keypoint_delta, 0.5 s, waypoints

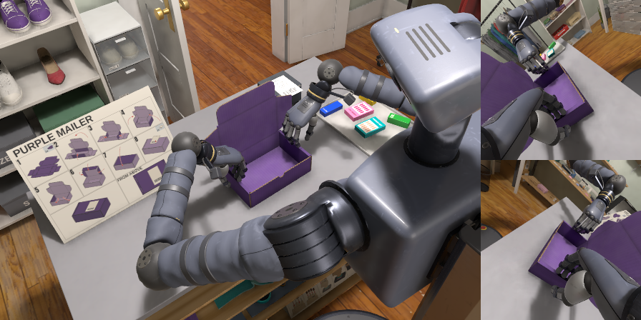R 115 904 920, -2 100 0, -83 -2 -56, 24, tips 15 27 124, 21 67 126, 4 66 125, -13 66 122, -28 68 109. L -96 904 773, 1 100 1, -82 2 -57, 21, tips 15 -28 125, 21 -63 124, 4 -64 124, -12 -66 122, -28 -68 109. Base. Camera 988, -6 73 68, 100 8 0

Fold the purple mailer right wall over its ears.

R498513501510499502502501496t500500500i500498499m500511505r500500500l500499500 L498512502494499494502500500t500499500i500494502m500496502r500500500l500500500 B500500500
